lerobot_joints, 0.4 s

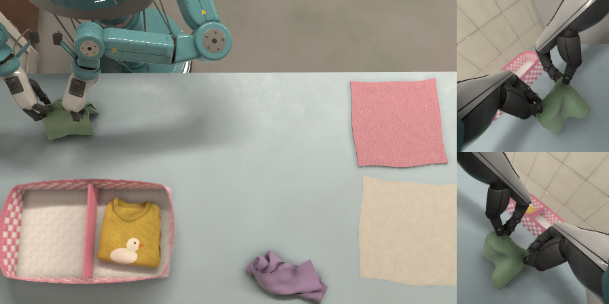R joints 72 42 -73 132 38 -81 76, 455 -81 899, 1 19 -98, 98 19 4, 3, tips 16 37 124, 21 55 126, 4 56 125. L joints 71 26 -71 123 35 -86 72, 460 2 899, -1 -18 -98, -96 28 -4, 1, tips 16 -36 125, 22 -51 126, 3 -52 124. Torso joints 242. Base. Camera 859 390 2042, -23 0 -97, 1 100 0
{"right_j1.pos": 72.4, "right_j2.pos": 42.1, "right_j3.pos": -72.6, "right_j4.pos": 132.2, "right_j5.pos": 37.7, "right_j6.pos": -81.4, "right_j7.pos": 76.4, "right_grip.pos": 3, "right_thumb_x.pos": 16.2, "right_thumb_y.pos": 37.3, "right_thumb_z.pos": 124.4, "right_index_x.pos": 20.6, "right_index_y.pos": 54.7, "right_index_z.pos": 125.8, "right_middle_x.pos": 4.0, "right_middle_y.pos": 56.3, "right_middle_z.pos": 124.7, "left_j1.pos": 70.8, "left_j2.pos": 26.1, "left_j3.pos": -71.0, "left_j4.pos": 123.0, "left_j5.pos": 35.0, "left_j6.pos": -85.9, "left_j7.pos": 71.6, "left_grip.pos": 1, "left_thumb_x.pos": 16.1, "left_thumb_y.pos": -35.7, "left_thumb_z.pos": 124.8, "left_index_x.pos": 22.5, "left_index_y.pos": -50.7, "left_index_z.pos": 125.8, "left_middle_x.pos": 3.5, "left_middle_y.pos": -51.9, "left_middle_z.pos": 124.4, "t1.pos": 242.4, "forward.pos": 0.0, "left.pos": 0.0, "turn_left.pos": 0.0}

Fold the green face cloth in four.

{"right_j1.pos": 77.6, "right_j2.pos": 41.7, "right_j3.pos": -68.0, "right_j4.pos": 132.3, "right_j5.pos": 46.7, "right_j6.pos": -84.7, "right_j7.pos": 73.7, "right_grip.pos": 0, "right_thumb_x.pos": 19.4, "right_thumb_y.pos": 68.7, "right_thumb_z.pos": 108.8, "right_index_x.pos": 19.4, "right_index_y.pos": 32.9, "right_index_z.pos": 115.0, "right_middle_x.pos": 4.5, "right_middle_y.pos": 47.4, "right_middle_z.pos": 120.2, "left_j1.pos": 75.4, "left_j2.pos": 24.3, "left_j3.pos": -66.8, "left_j4.pos": 123.8, "left_j5.pos": 40.8, "left_j6.pos": -91.9, "left_j7.pos": 71.7, "left_grip.pos": 0, "left_thumb_x.pos": 19.1, "left_thumb_y.pos": -69.5, "left_thumb_z.pos": 108.9, "left_index_x.pos": 17.6, "left_index_y.pos": -27.0, "left_index_z.pos": 113.5, "left_middle_x.pos": 4.4, "left_middle_y.pos": -44.0, "left_middle_z.pos": 120.3, "t1.pos": 242.3, "forward.pos": 0.1, "left.pos": 0.1, "turn_left.pos": 0.0}
